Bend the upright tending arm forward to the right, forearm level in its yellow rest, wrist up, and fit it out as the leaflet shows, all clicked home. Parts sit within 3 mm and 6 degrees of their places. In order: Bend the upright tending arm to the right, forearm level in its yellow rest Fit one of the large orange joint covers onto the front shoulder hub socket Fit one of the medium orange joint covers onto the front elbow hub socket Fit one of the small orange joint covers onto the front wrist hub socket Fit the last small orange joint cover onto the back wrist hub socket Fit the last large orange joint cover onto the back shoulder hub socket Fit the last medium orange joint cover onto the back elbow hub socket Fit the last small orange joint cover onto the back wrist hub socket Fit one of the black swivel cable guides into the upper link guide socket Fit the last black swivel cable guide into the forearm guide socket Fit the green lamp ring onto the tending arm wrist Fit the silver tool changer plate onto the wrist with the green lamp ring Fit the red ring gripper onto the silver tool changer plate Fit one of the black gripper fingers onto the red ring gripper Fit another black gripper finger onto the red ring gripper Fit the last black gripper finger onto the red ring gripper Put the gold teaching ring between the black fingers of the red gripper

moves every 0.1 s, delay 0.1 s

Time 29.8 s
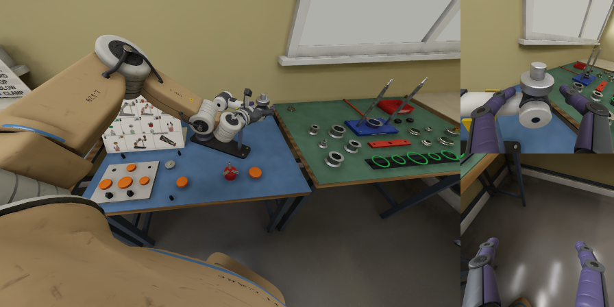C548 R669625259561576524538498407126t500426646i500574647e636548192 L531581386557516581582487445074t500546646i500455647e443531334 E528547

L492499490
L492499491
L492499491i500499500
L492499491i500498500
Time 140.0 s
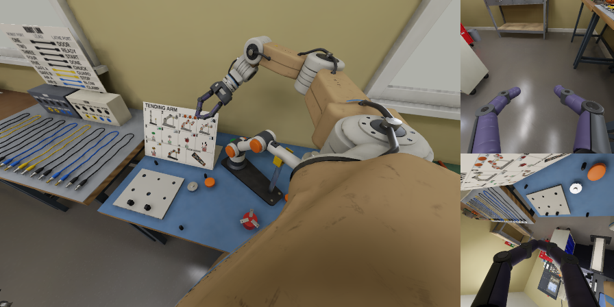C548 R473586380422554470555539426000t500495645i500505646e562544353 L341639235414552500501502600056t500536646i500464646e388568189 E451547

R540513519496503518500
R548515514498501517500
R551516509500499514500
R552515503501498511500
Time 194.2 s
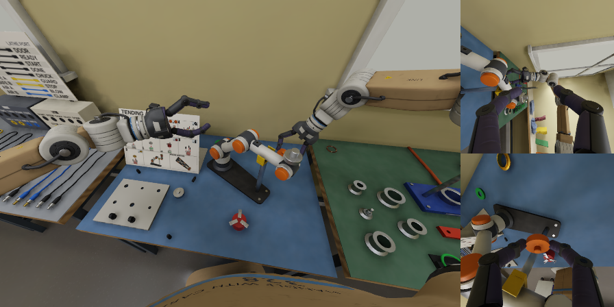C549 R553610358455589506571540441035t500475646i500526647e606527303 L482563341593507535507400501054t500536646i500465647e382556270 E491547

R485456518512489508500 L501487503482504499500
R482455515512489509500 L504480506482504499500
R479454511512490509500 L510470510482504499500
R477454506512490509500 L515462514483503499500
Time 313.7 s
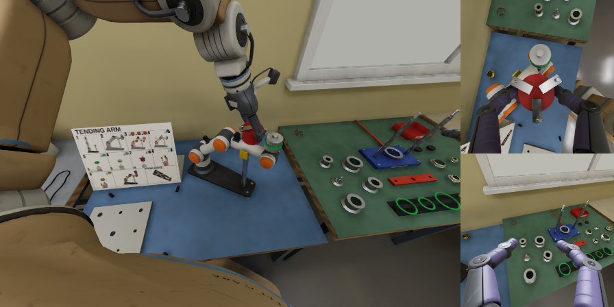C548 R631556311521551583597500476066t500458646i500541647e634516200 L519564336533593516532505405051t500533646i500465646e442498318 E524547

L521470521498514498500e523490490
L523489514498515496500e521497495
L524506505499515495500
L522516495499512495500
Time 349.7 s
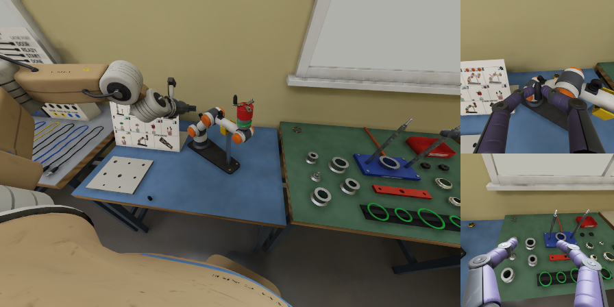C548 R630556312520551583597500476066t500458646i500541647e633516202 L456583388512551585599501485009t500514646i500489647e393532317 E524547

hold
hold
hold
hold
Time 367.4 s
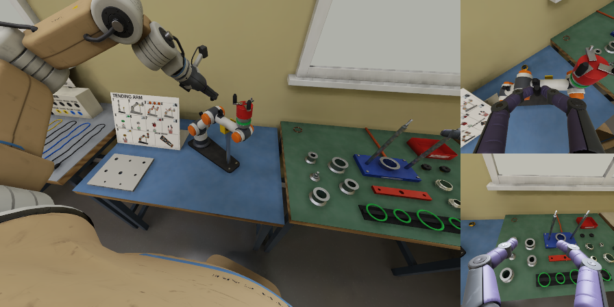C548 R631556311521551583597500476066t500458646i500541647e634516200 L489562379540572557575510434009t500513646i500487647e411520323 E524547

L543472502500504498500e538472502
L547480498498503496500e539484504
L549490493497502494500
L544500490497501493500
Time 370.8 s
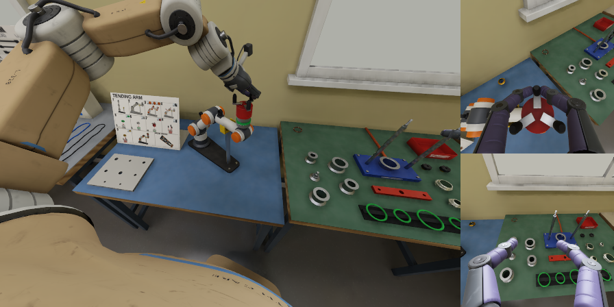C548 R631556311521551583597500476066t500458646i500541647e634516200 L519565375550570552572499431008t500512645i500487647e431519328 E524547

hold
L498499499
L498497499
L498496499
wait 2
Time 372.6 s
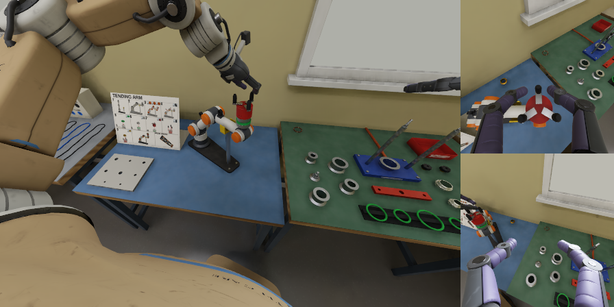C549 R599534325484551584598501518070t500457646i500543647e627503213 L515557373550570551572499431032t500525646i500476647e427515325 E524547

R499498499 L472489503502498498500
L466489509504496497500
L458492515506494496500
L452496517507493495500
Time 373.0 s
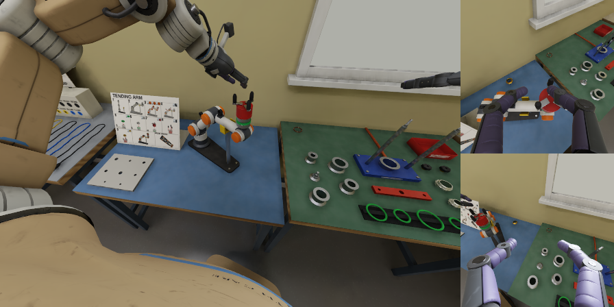C548 R599534325483551584598501519070t500457646i500543647e627504213 L502553376550565557575500434032t500525646i500476647e414517323 E524547

L449503511507493494500
L450508504507494494500
L457508499506495495500
L469506496504496497500
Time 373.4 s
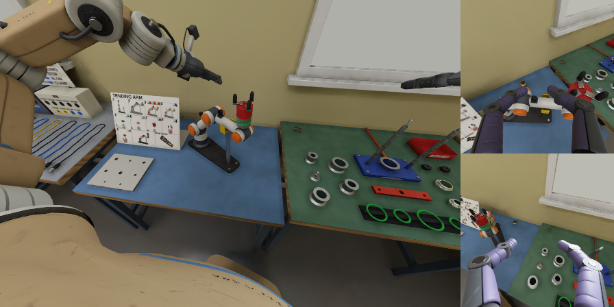C548 R599534325483551584598501519070t500457646i500543647e628504213 L481554381549555568581500442032t500525646i500476647e395527316 E524547

L484503497
L495501498501499500500
L500499499
hold
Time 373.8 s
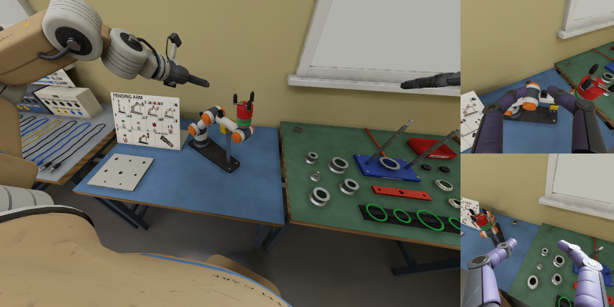C548 R599534326483551584598501519070t500457646i500543647e627504213 L475556380548551571583500444032t500525646i500476647e391529313 E524547

hold
hold
R500498498 L501498498
R501498498
R501499498 L501498498
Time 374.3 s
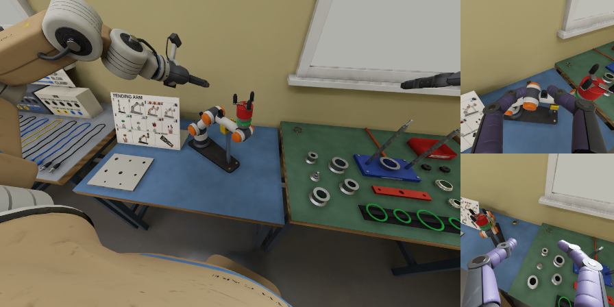C548 R599534325483551584598501519070t500457646i500543647e628504213 L475556380548552571583500444032t500525646i500476647e391529313 E524547

hold
hold
hold
B501500503
B502502513
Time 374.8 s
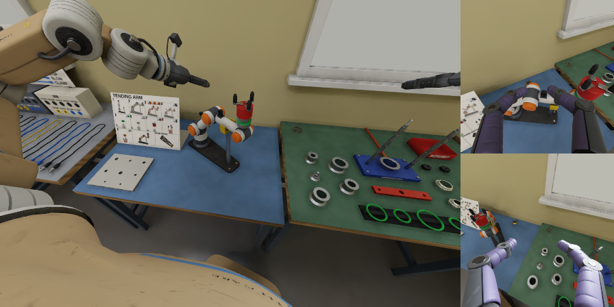C548 R599534325483551584598501519070t500457646i500543647e628504213 L476556380548552571583500444032t500525646i500476647e391528313 E524547

B504504528
B507507542
B509509553
B511511562
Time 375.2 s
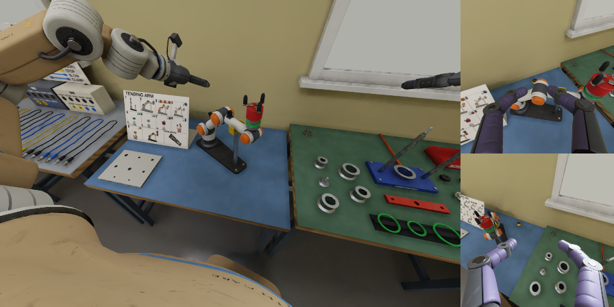C548 R599534326483551584598501519070t500457646i500543647e627504217 L476556380548552571583500444032t500525646i500476647e389529312 E524547

B512512570
B512512573
B512512573
B512512572
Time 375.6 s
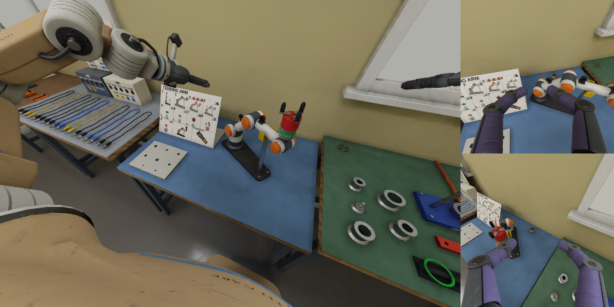C549 R599534325483551584598501519070t500457646i500543647e627504217 L476556380548552571583500444032t500525646i500476647e389529311 E524547

B511511565
B509509554
B507507544
B505505530
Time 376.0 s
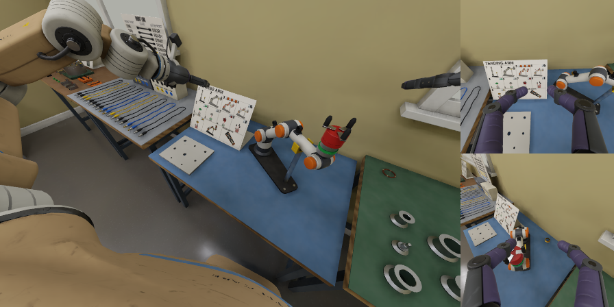C549 R599534325483551584598501519070t500457646i500543647e628504214 L476556380548552571583500444032t500525646i500476647e390528312 E524547

B503503515
B503501509
B507499516
B513498530
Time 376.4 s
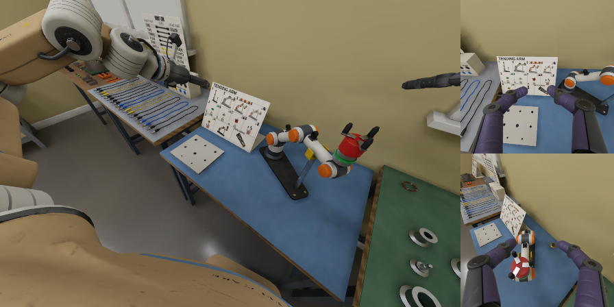C548 R599534325483551584598501519070t500457646i500543647e628504215 L476556380548551571583500444032t500525646i500476647e391528313 E524547

B519498544
B524498556
B527498565
B530498571
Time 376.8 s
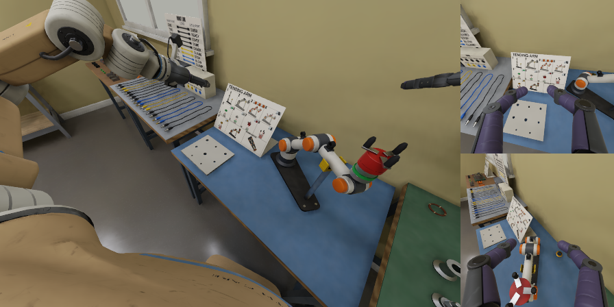C548 R599534326483551584598501519070t500457646i500543647e628504218 L476556380548552571583500444032t500525646i500476647e390529312 E524547

B531498573
B530498571
B529498567
B526498561
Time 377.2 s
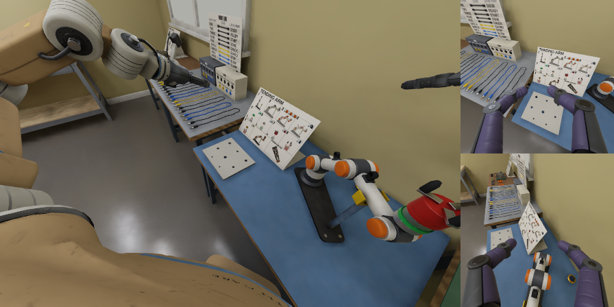C548 R599534325483551584598501519070t500457646i500543647e628504217 L476556380548552571583500444032t500525646i500476647e390529312 E524547

B521499550
B516499538
B509499521
hold
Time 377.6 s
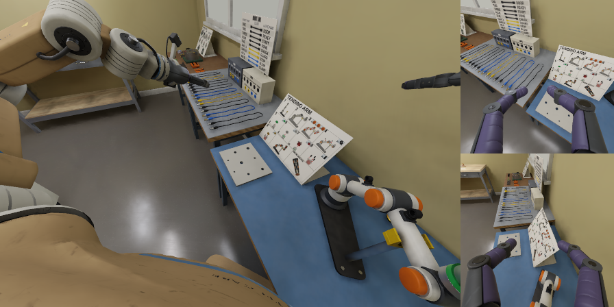C549 R599534325483551584598501519070t500457646i500543647e628504212 L475556380548552571583500444032t500525646i500476647e391528312 E524547

hold
hold
hold
hold
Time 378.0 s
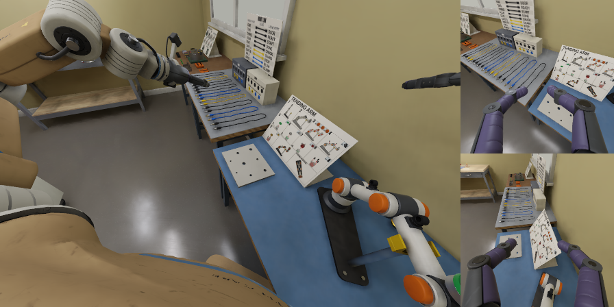C548 R599534325483551584598501519070t500457646i500543647e628504213 L476556380548551571583500444032t500525646i500476647e391528314 E524547

hold
hold
hold
R500500498 L500500498
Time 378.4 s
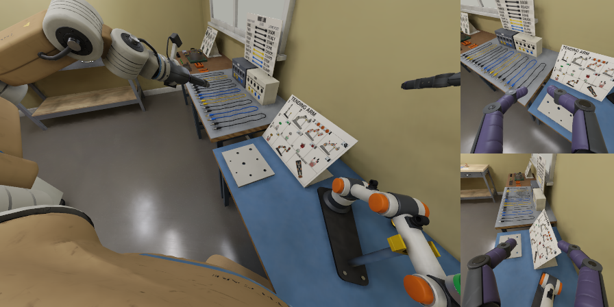C548 R599534325483551584598501519070t500457646i500543647e628504213 L476556380548552571583500444032t500525646i500476647e391528313 E524547

R500505499e503513506 L500504499e503511504
R500512499e506526508 L500512499e504523505
R500519499e506534509 L500519499e504530505
R500524499e506536508 L500523499e503533505
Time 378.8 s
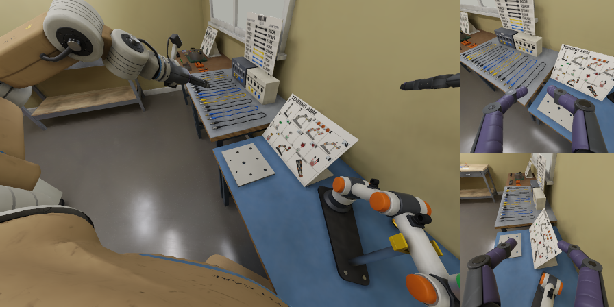C548 R599534325483551584598501519070t500457646i500543647e630509215 L476556380548552571583500444032t500525646i500476647e392533315 E524547

R500525499e505535508 L500525499e503532504
R500523498e504533507 L500523498e503530504
R500521498e503531507 L500521498e503529504
R500520499e502529507 L500520498e504527504
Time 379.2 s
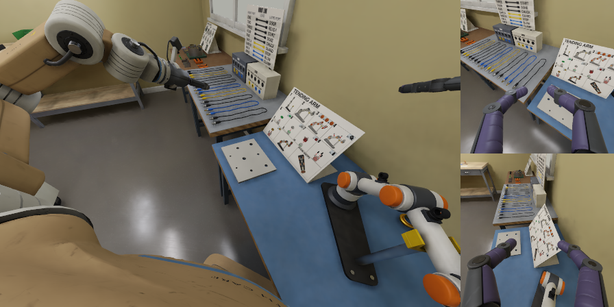C548 R599536325483551584598501519070t500457646i500543647e631514216 L475558379548552571583500444032t500525646i500476647e392537315 E524547

R500521499e502529507 L500521499e504527504
R499520498e502529507 L500520499e504527504
R499519498e502530508 L500519499e504528504
R500518499e502529508 L500518498e505527505
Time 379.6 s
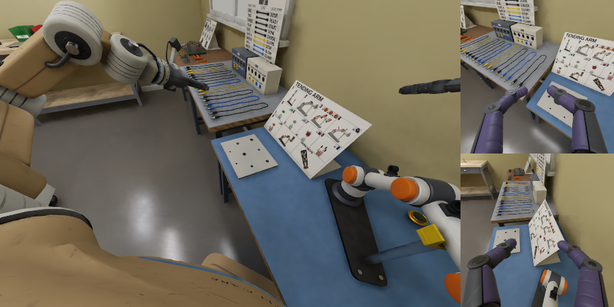C548 R598535324483551584598501519070t500457646i500543647e632517217 L475558379548552571583500444032t500525646i500476647e393539315 E524547

R500514499e501526509 L500513498e506524505
R500507498e500519509 L500506499e506517505
Re500509506 Le504508504
hold
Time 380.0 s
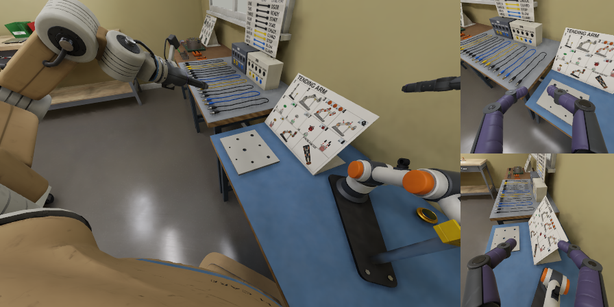C549 R598534323483551584598501519070t500457646i500543647e632518219 L475556378548551571583500444032t500525646i500476647e394539316 E524547

hold
R499500499
hold
E490500
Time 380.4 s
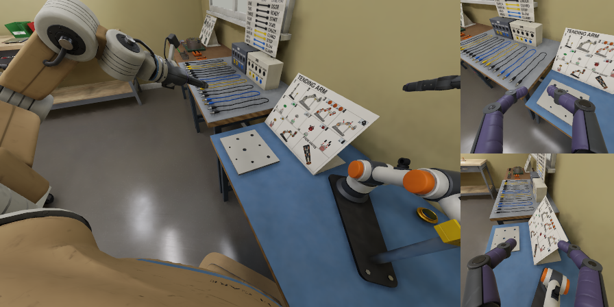C548 R598534323483551584598501519070t500457646i500543647e632519219 L475556378548552571583500444032t500525646i500476647e394539316 E524547

E466500
E433500
E400500
E378500
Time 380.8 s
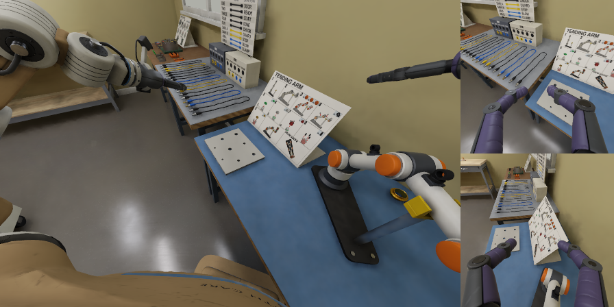C549 R574534343464551578591501541070t500457646i500543647e631519249 L442556368531552580593500464032t500525646i500476647e377539290 E511547

E368500
E376500
E400500
E435500
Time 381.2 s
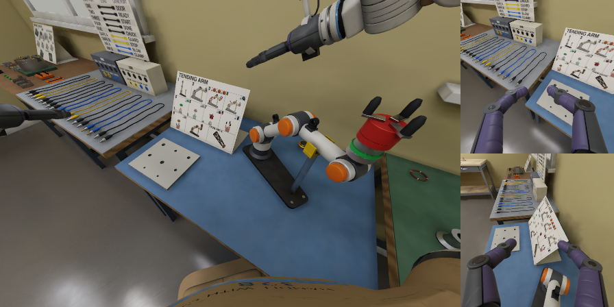C548 R507534364430551550558501581070t500457646i500543647e603519312 L379556319486552585599500517032t500525646i500476647e363539219 E481547

hold
hold
hold
hold
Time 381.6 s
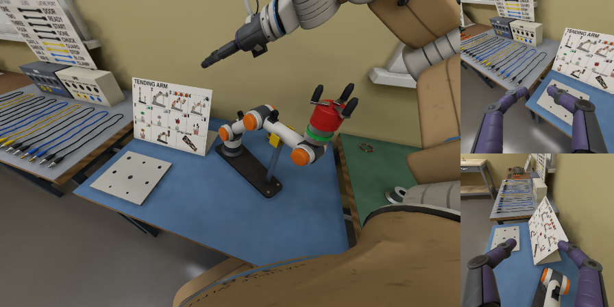C548 R491534364424551541548501588070t500457646i500543647e593519323 L370556304476552582596500528032t500525646i500476647e365539203 E474547

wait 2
R509492501500501500500
R518488505500502500500
R529496514500505500500
R536510523500507500500
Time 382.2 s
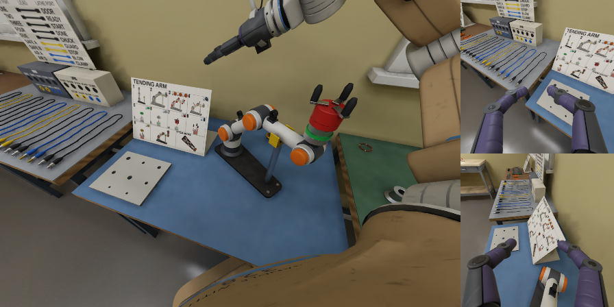C548 R496531366425551543550501586070t500457646i500543647e596519322 L370556304476551582596500528032t500525646i500476647e365539203 E474547

R539521529499507500500
R538526530499507500500
R535529528499506500500
R534532528499506499500
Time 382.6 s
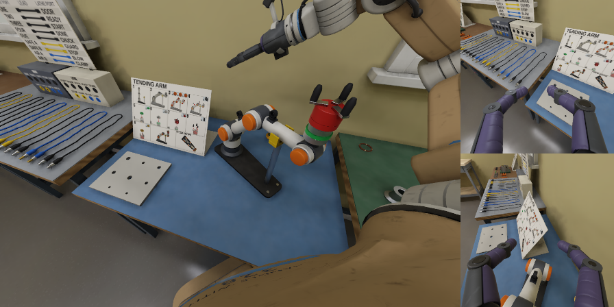C548 R512541378430551550559502581070t500457646i500543647e605527319 L370556304476552582596500528032t500525646i500476647e365539203 E474547

R532535526499507499500
R529538524499507499500
R527542521500507499500
R526544519500508499500
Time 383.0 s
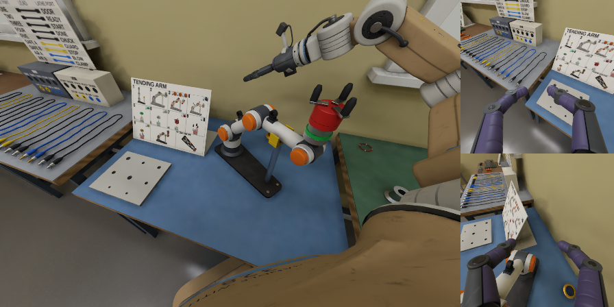C548 R525557390436554555566503575070t500457646i500543647e610534316 L370556304476552582596500528032t500525646i500476647e365539203 E474547

R524544515501508498500
R522545512501509498500e507509495 Le500501503
R522547510501509498500e506505496
R522547508502510498500e504504497 Le500500502
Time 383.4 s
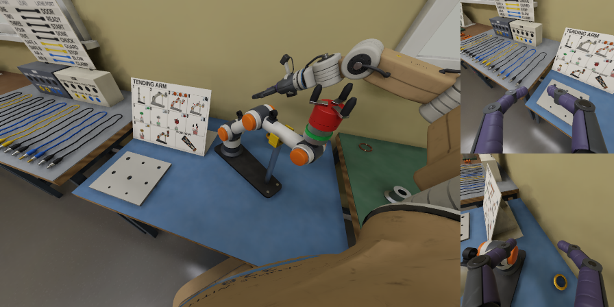C548 R535578397444555562575501566070t500457646i500543647e614539313 L370556304476552582596500528032t500525646i500476647e365539203 E474547

R522548506503511499500e502506499
R522548503503512499500e500508501
R523549502503513499500e497511503
R522548501504514500500e493514506
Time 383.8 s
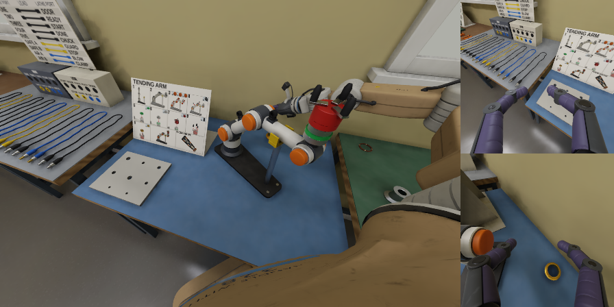C548 R545599400457554572585497553070t500457646i500543647e614542313 L370556304476552582596500528032t500525646i500476647e365540203 E474547

R522548500504516502500
R521546500504518503500
R519540500504518504500
R515533500503515504500
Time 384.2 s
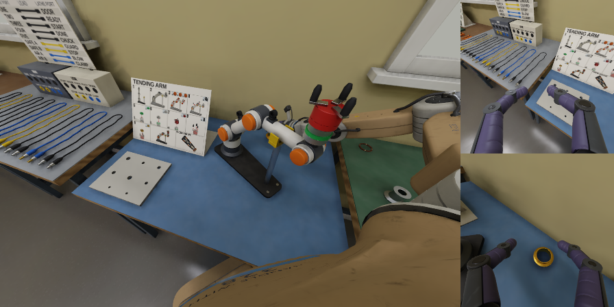C548 R555620402474550583595497531070t500456646i500543647e609550316 L370556304476552582596500528032t500525646i500476647e365540203 E474547

R508518500502509503500
R502505499
hold
hold
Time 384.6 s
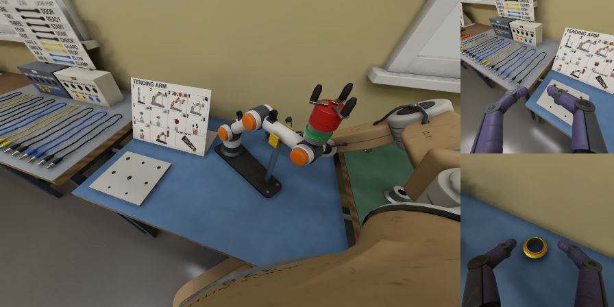C548 R559627402482547586598500520070t500456646i500543647e607554317 L370556304476552582596500528032t500525646i500476647e365540203 E474547

hold
R500498500
R499502502
R496511505
R496517508
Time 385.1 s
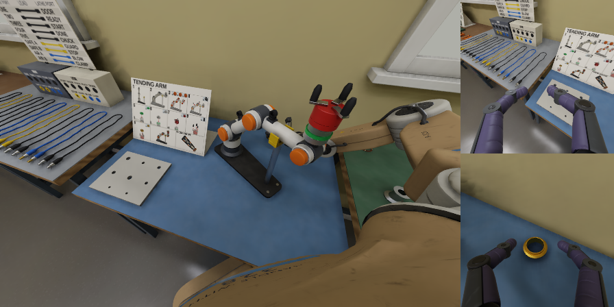C548 R558628403482547587598500520070t500456646i500543647e605555319 L370556304476552582596500528032t500525646i500476647e365540203 E474547

R496519508
R498516506
R499511504
R499506502
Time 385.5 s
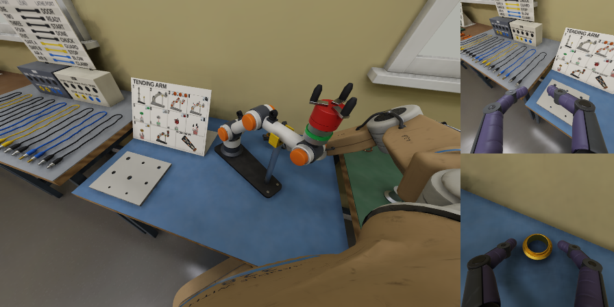C548 R557636406482547586598500521070t500456646i500543647e599560321 L370556304476552582596500528032t500525646i500476647e365540203 E474547

hold
R500499499
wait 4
R499499500
hold
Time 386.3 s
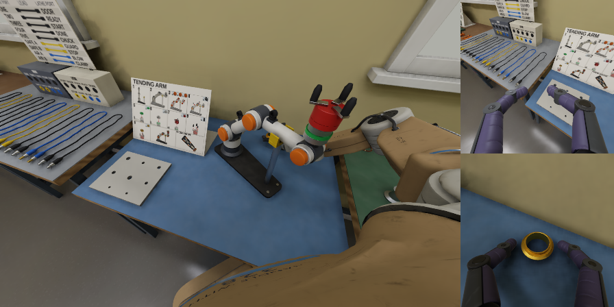C548 R557637407482547586598500520070t500456646i500543647e598561321 L370556304476552582596500528032t500525646i500476647e365540203 E474547

hold
hold
R501498498500501500500t500505500i500495500
hold
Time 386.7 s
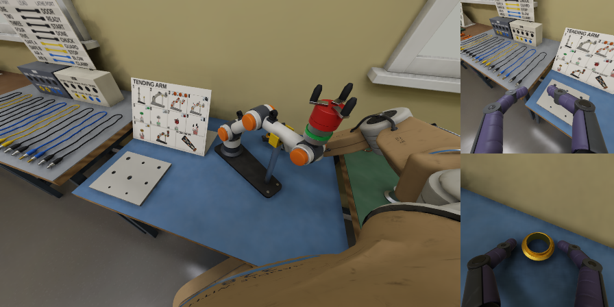C548 R556638407482547587598500520069t500457646i500542647e598561321 L370556304476552582596500528032t500525646i500476647e365540203 E474547

R501497498t500505500
Rt500505500i500495500
Rt500505500i500495500
Rt500505500i500495500
